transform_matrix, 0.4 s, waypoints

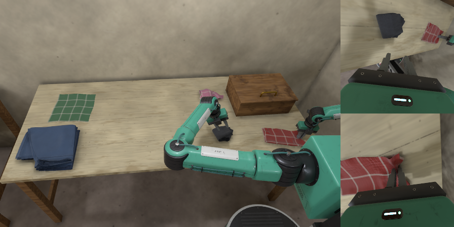R 508 -174 13, 1 3 -100, -12 -99 -3, 7. L 462 360 170, -2 -50 -86, -3 -86 50, 39. Base. Camera -351 712 1169, 67 -5 -74, -3 -100 3
right matrix: 0.992 -0.124 0.006 0.508 -0.124 -0.992 0.034 -0.174 0.002 -0.034 -0.999 0.013; gripper: 0.007
left matrix: 1.000 -0.027 -0.017 0.462 -0.031 -0.863 -0.505 0.360 -0.001 0.505 -0.863 0.170; gripper: 0.039
base: 0.000 0.000 0.000

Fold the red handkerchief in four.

right matrix: 0.992 -0.125 0.003 0.508 -0.125 -0.992 0.032 -0.170 -0.001 -0.033 -0.999 0.011; gripper: 0.008
left matrix: 1.000 -0.026 -0.017 0.462 -0.031 -0.863 -0.504 0.360 -0.001 0.505 -0.863 0.170
